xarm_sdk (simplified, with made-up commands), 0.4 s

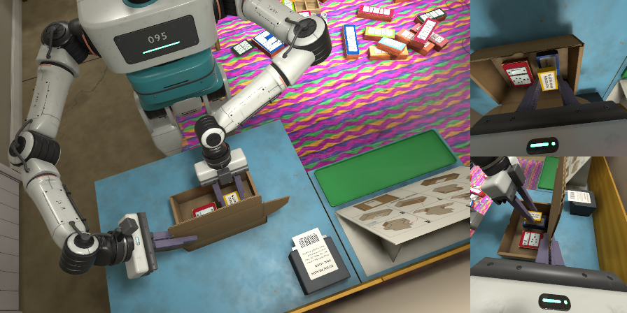R 606 -75 163, -4 70 -72, 100 3 -3, 2. L 526 54 82, 37 1 -93, -3 100 0, 44. Base. Camera 811 48 917, -45 6 -89, 30 95 -9
right.set_servo_cartesian([605.5, -75.4, 163.1, -177.6, -44.2, 90.0])
right.set_gripper_position(16)
left.set_servo_cartesian([525.8, 53.8, 82.3, -179.8, 21.8, -178.0])
left.set_gripper_position(295)
base.move(0.0, 0.0, 0.0)

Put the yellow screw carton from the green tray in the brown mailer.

right.set_servo_cartesian([606.5, -75.6, 161.9, -177.9, -44.1, 90.1])
right.set_gripper_position(23)
left.set_servo_cartesian([526.3, 54.2, 63.8, -179.8, 21.8, -178.0])
left.set_gripper_position(281)
